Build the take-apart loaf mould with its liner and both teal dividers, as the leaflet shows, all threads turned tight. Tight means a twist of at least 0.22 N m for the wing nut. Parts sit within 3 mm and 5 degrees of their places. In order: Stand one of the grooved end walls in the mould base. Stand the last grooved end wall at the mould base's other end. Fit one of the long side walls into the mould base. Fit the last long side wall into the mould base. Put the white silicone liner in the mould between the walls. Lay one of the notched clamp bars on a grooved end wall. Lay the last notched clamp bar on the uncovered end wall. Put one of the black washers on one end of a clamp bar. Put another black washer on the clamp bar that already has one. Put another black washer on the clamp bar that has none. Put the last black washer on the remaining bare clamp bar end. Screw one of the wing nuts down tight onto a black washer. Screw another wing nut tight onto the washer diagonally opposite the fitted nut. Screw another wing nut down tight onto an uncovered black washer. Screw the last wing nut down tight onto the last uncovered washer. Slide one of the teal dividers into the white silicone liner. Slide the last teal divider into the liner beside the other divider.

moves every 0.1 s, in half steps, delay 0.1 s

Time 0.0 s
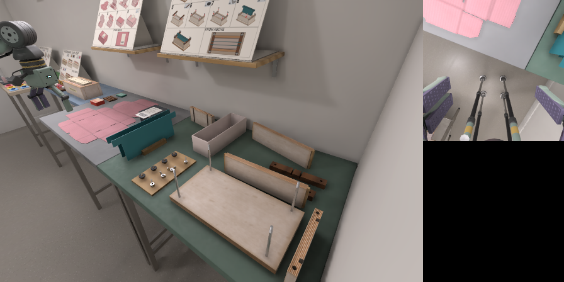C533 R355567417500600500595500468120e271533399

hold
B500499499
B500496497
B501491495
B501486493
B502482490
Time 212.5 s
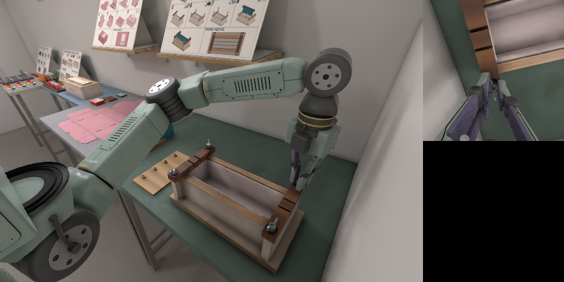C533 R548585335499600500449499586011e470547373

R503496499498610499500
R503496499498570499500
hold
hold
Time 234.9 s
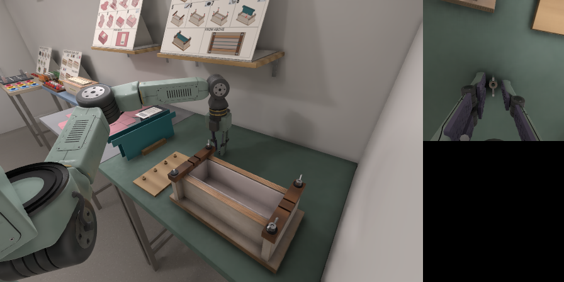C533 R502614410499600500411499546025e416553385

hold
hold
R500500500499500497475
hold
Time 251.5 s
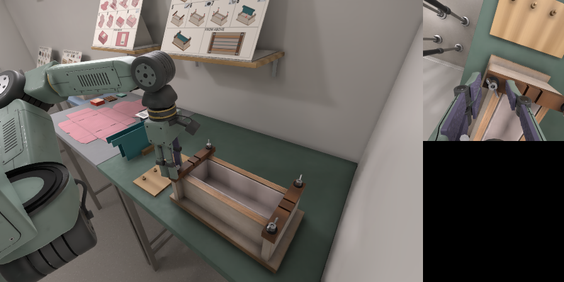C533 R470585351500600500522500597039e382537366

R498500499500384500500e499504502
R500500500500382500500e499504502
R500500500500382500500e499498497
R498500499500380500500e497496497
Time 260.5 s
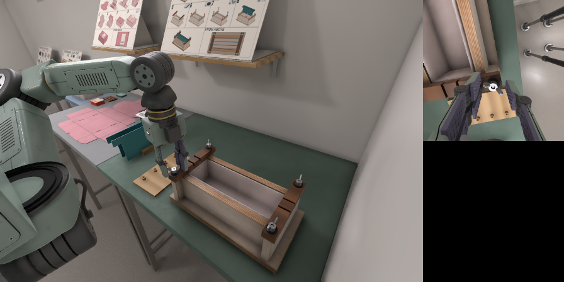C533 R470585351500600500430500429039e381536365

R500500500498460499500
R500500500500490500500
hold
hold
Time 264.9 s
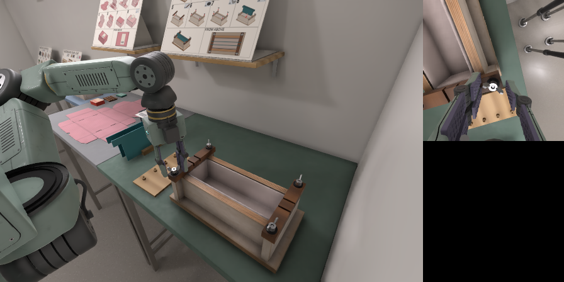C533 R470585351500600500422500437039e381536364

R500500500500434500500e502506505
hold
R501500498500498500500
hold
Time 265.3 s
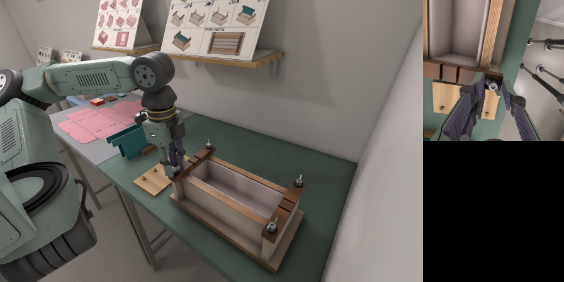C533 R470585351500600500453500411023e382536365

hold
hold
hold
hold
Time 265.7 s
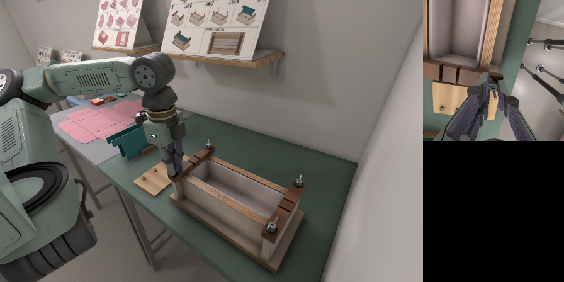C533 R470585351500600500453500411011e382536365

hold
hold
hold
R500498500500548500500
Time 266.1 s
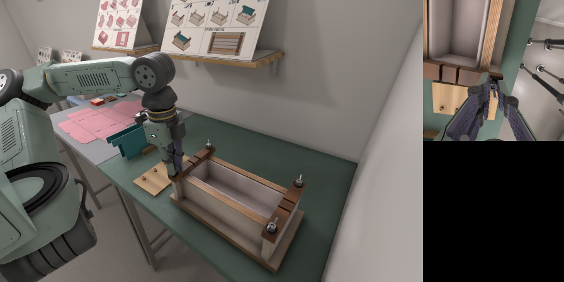C533 R470585351500600500453500412011e382536365

R500498500500598500500e520566547
R499498502500612500500e516554536
R499498502498614499500e507524514
R499498502500614500500e500508504
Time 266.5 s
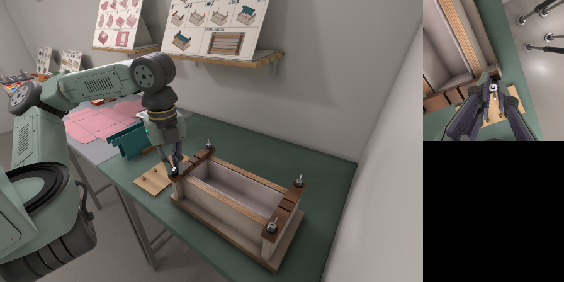C533 R470585351500600500408500461011e385545371

R501498503501616498500e501506503
R502498501501616498500e501504503
R502498501501616498500e499504502
R502500501500616500500e500500500
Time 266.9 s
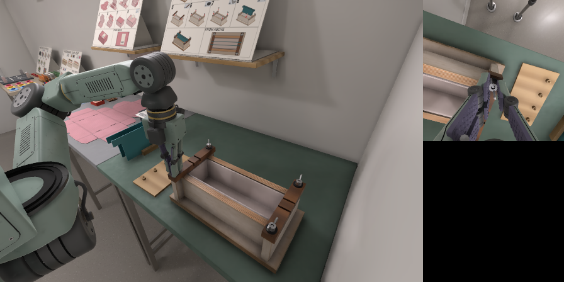C533 R470585351500600500411500545011e385546372

R502500501500616500500e499496497
R502498501500614500500e498498499
R502498501498616499500e500500500
R502498501498614499500e500500500
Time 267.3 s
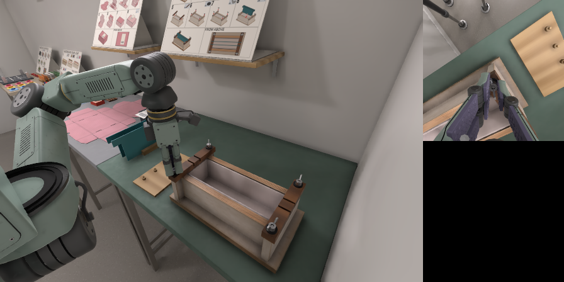C533 R470585351500600500479500598011e385546372

R503498499501614498500e501504503
R503500499501614498500e503506503
R503500499500616500500e504502502
R503500499500616500500e502500501
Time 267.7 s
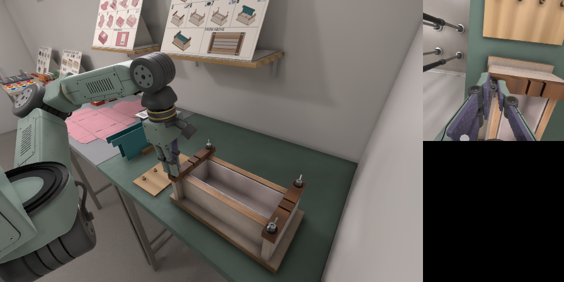C533 R470585351500600500561500579011e385547372

R503498499500614500500e500498500
R503498499500616500500e501496498
R501498498500614500500e501496498
R501498498500602500500e505504504
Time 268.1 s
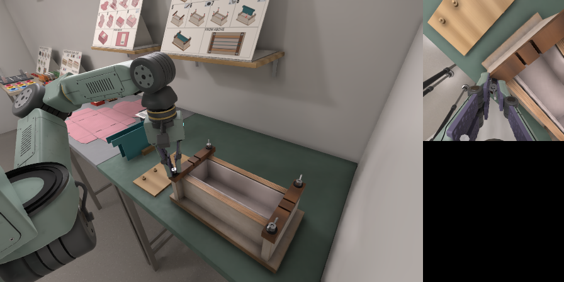C533 R470585351500600500599499514011e385547372

R501498498500592500500e504500502
R501498498500574500500e501496498
R500498500502556501500e497486492
R500498500501534503500
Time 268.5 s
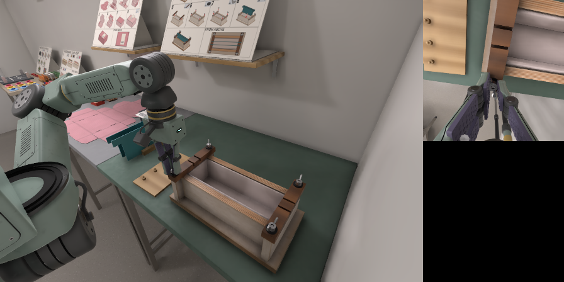C533 R470585351501600499584499446011e385547372

Re501490498
hold
hold
R500498500502526501500
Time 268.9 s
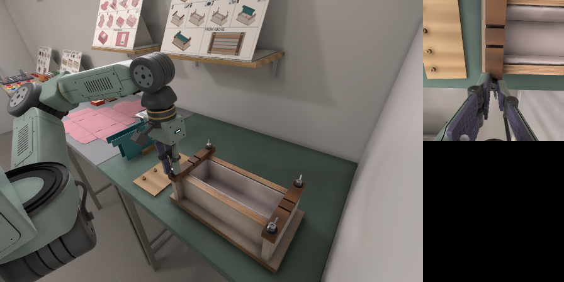C533 R470585351501600499579499439011e384546371

R500498500502546501500e513512510
R500498500501536503500
hold
R501500498502506501500
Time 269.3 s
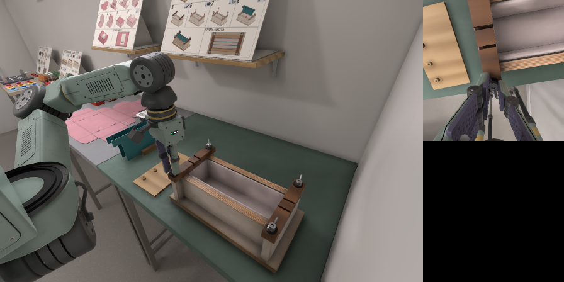C533 R470585351501600499565499424012e385548373

hold
R501500498502504501514
hold
R500498500
R499486502e504486495
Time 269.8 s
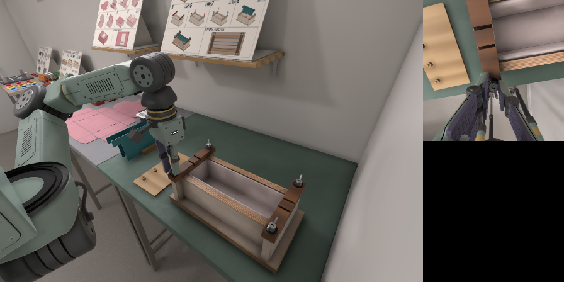C533 R470585351501600499564499423016e385548373

R499474502e503480493
R498468504502496501500
R495470511500488500491
R486478525500470500500
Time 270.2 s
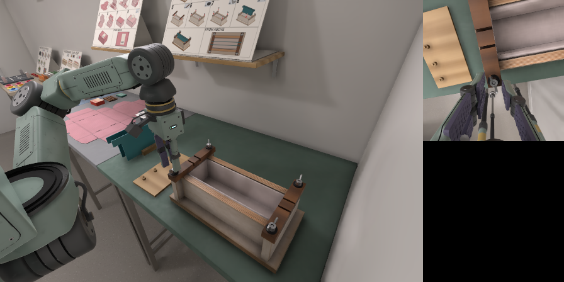C533 R470580351500600500564500424026e386545372

R477490540497450501500
R471496557498428499500e453480458
R466498568500414500500e450474450
R461500574500408500500e456472448
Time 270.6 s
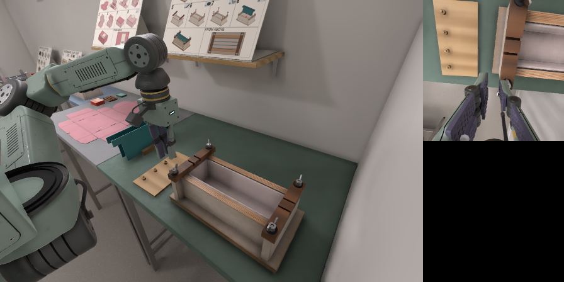C533 R466577360501600499588499452017e379541366

R461500574498408499500e467498471
R459502578498404499500e473504478
R460504576500406500500e480502482
R461502574499406502500e485506489
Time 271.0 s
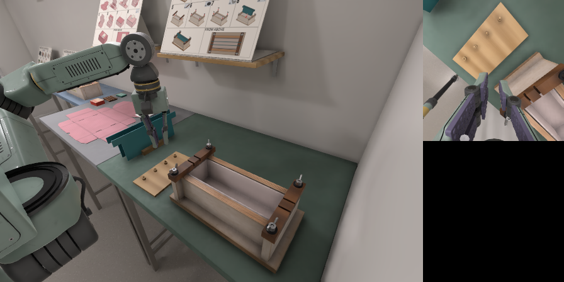C533 R458577374502600498599499513017e371539358

R460502576497404501500e490498489
R463504575497406501500e494500495
R464504574499408502500e496502498
R464504574499408502500e501498498
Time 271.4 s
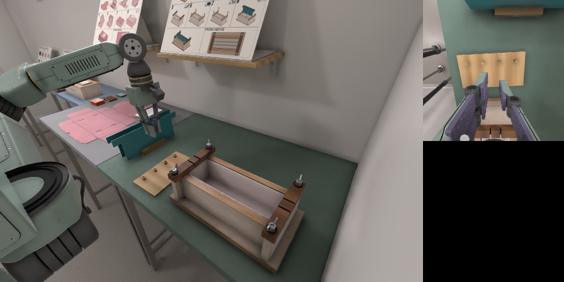C533 R448578393503600497557501582017e368540356

R460502576499406502500e504506506
R461502574497406501500e507504510
R463504575497406503500e511498510
R465506570498412504500e514506517
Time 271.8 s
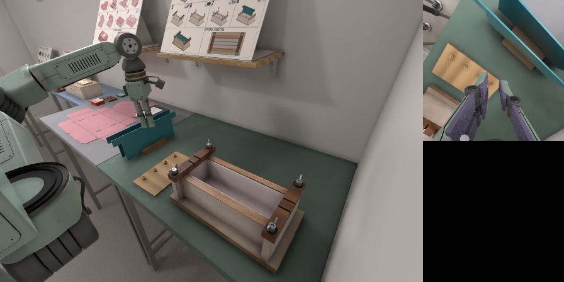C533 R439579410504600496489504599017e369540357

R468506564498420504500e513512519
R474508552497434501500
R481508540499450502500
R491510524501470503500
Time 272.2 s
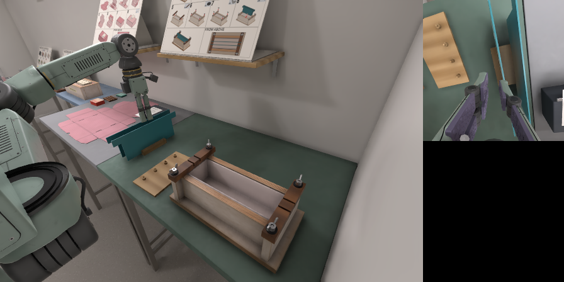C533 R432580423504600496438506578017e372542360

R496512514502484501500
R497508505500492500500
R500502500500498500500
hold
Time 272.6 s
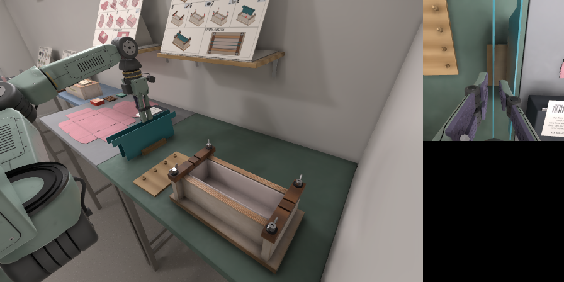C533 R430582428504600496423506563017e373542361

hold
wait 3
R500502500
hold
hold
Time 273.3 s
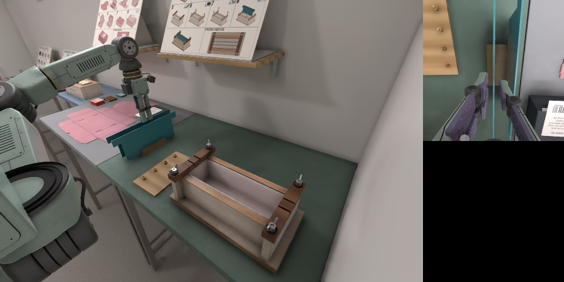C533 R430582428504600496423505563017e373542361

hold
R500512500
R500526500
R501540498
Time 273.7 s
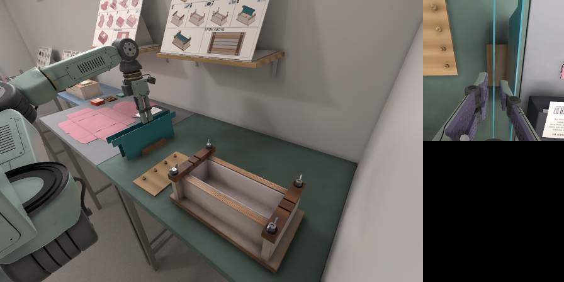C533 R430584428504600496423506563017e372542361

R501542498
R503534499
R501520498501500498500
R500510500
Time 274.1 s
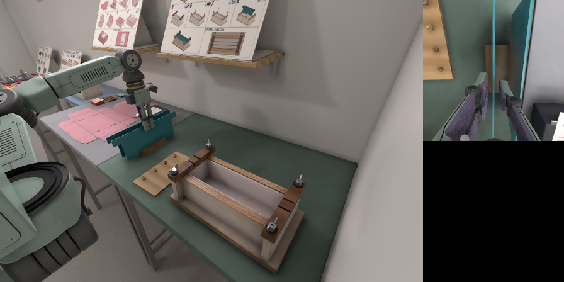C533 R430592427504600496423506563017e371546361

R500504500
hold
R500500500
R500500500500500500483
hold
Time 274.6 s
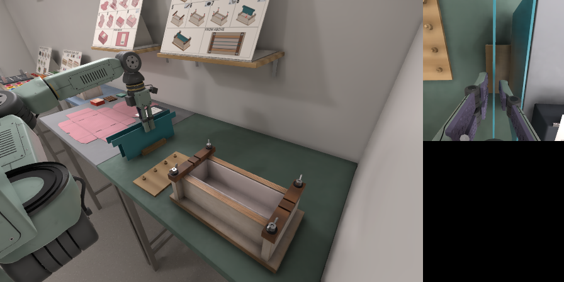C533 R430593427505600497423506563017e370547361

R500500500
hold
hold
hold
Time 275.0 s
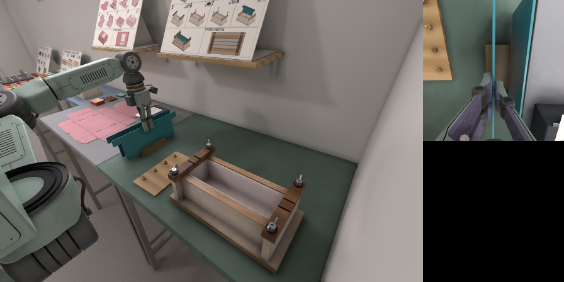C533 R430593427505600497423506563003e370547361

hold
hold
hold
hold
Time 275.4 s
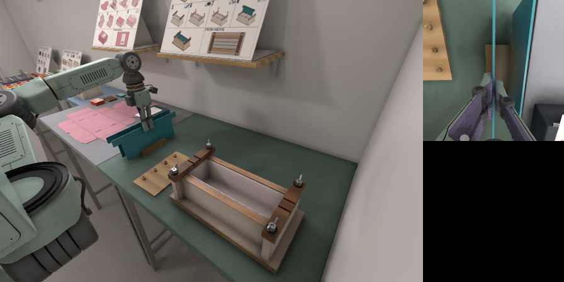C533 R430593427505600497423506563002e370547361

R500486500
R500474500
R507466494502504501500
R517462483502510501500
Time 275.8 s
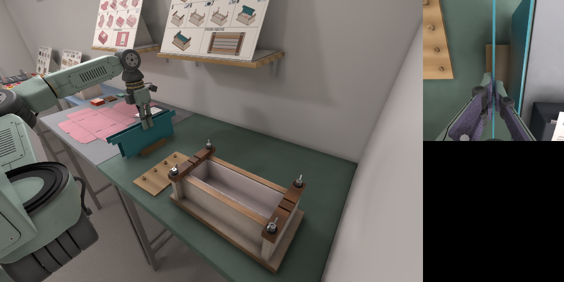C533 R430590427505600497423506563002e370546361

R534460465501520498500
R554456446502530496500
R572452430503540497500
R578450422503544497500
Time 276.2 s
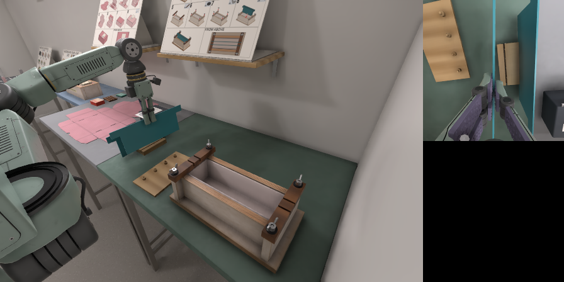C533 R438581420505600498433505574002e371541360

R585448416502546496500
R585448416502548496500e529490518
R584448418504548495500e536494523
R583450417504546495500e545498532
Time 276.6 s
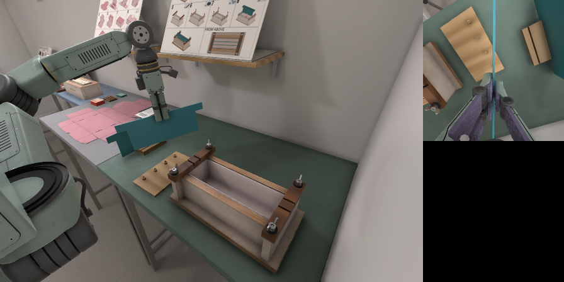C533 R456570402507600499463503593002e376537362

R583456417503546497500e553494533
R578464422501544498500
R580472418500544500500
R581478416502544501500
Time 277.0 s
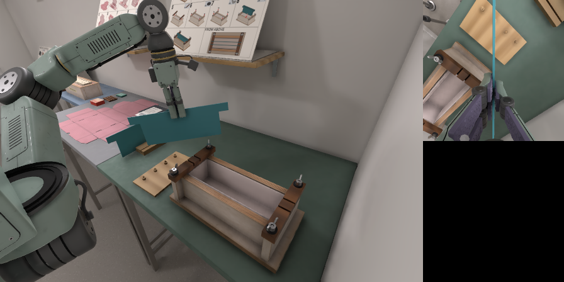C533 R474561384508600499497501600002e387535368

R585486412501548503500
R586490410501548503500
R585494412501546503500
R584496413501546503500
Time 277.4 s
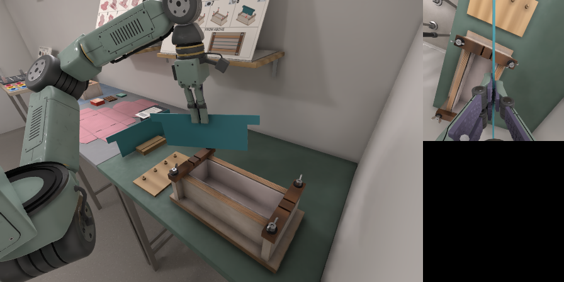C533 R492557365506600498532500595002e406530373

R571498427502538505500
R556500442502530505500e588508510
R536506461503522503500e567520513
R524514478502514501500
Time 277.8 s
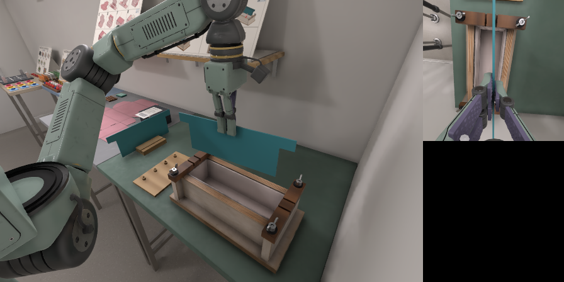C533 R508556349501600499558500581002e427528375

R511520490
R503520497
R500512500500500500500
hold
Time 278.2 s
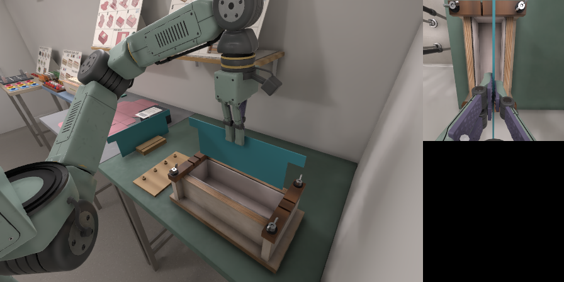C533 R511560346500600500563500577002e432530376

R500500500
hold
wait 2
R500510500
R500522500497500501500
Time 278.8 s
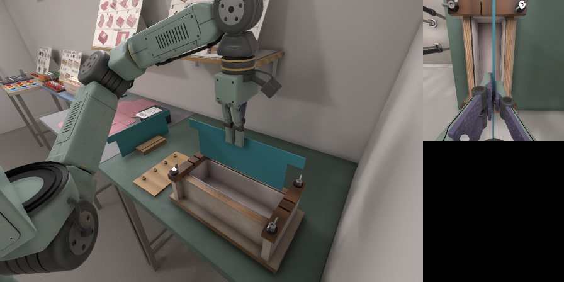C533 R511561346500600500564500577002e432530376

R500532500
R498538499
R498542499
R500548500
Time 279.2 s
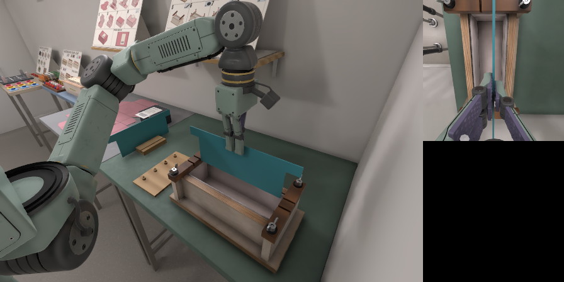C533 R511568346499600499564501577002e431534378

R500556500
R500560500
R500548500
R500530500
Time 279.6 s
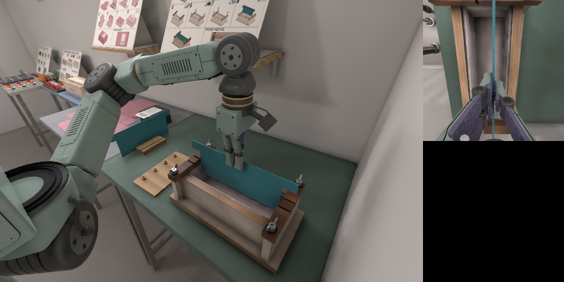C533 R511580346499600499564501577002e430539380

R500514500
hold
hold
hold
R500500500
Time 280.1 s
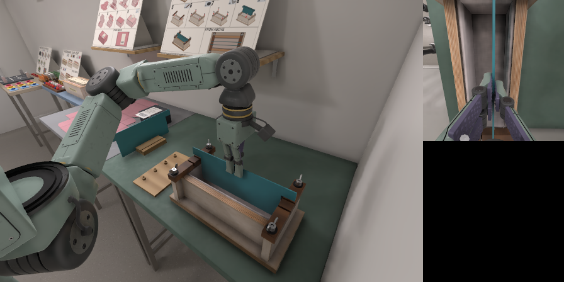C533 R511584346500600499564501577002e430541381

R500504500503498499500
R500506500
R500506500500500500500
R500508500
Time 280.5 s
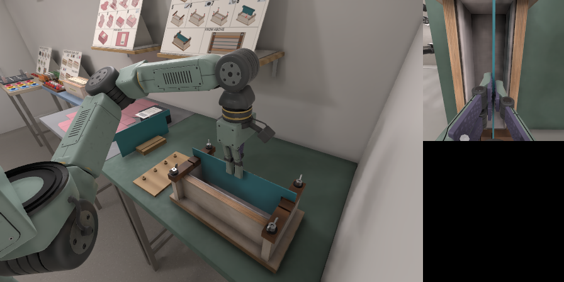C533 R511585346500600500563500578002e430541381

R500510500
R500508500
hold
hold
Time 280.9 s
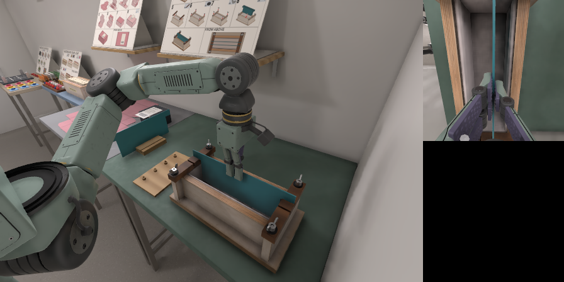C533 R511587346500600499563501577002e430542382

hold
R500504500
R500508500500500500510
R500506500500500500507
hold
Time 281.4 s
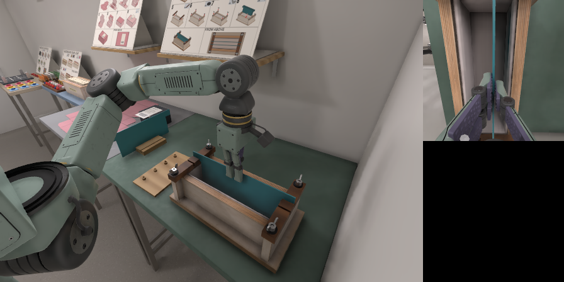C533 R511588346500600499563501578006e430542382

hold
hold
hold
R500484500
R500470500
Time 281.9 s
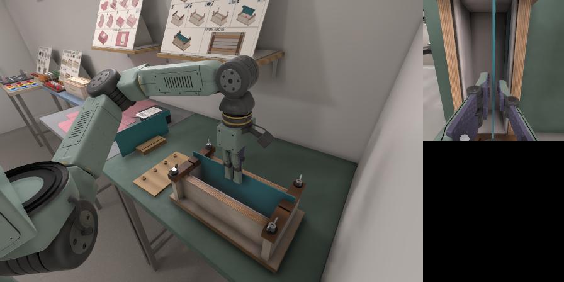C533 R511588346500600499563501578013e430542382

R500460500
R496456505500496500504
R483466517500490500500
R467480533500484500500
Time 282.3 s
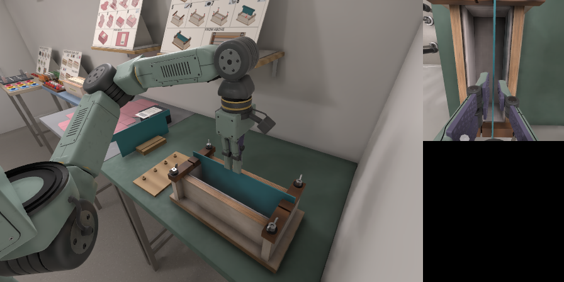C533 R511579346500600499562500579015e430539380

R446492554500474500500
R429498573500464500500
R417500585498458499500
R410500588498456499500
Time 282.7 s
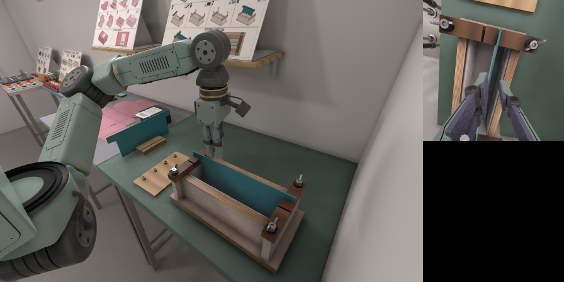C533 R497577360501600499542500591017e415539380

R409502592499454502500
R412504589499454502500
R409504592500452500500
R407502591500454500500
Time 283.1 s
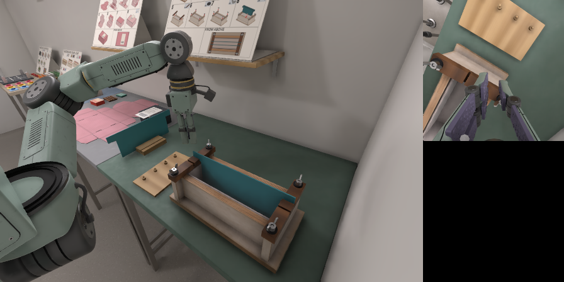C533 R477578380502600498508502600017e393543375

R410502590499456502500
R411504591497454501500
R410504593497454501500e456494466
R412504589499454502500e466472460
